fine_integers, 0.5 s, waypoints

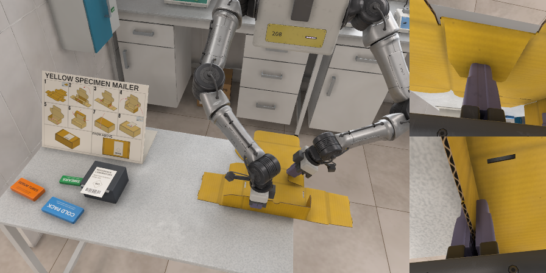R 599 -51 866, 0 1 -100, -100 -1 0, 3. L 424 69 854, 0 -47 -88, 100 0 0, 0. Base. Camera 1250 -115 1758, -72 -13 -69, -20 98 2
59890,-5082,86641,-22261,22137,83,253,42353,6899,85396,19512,19446,-4815,0,0,0,0

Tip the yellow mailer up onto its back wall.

59895,-5044,86604,-22212,22185,-22,19,42514,10848,87676,21555,18124,-2619,4000,4,-13,0
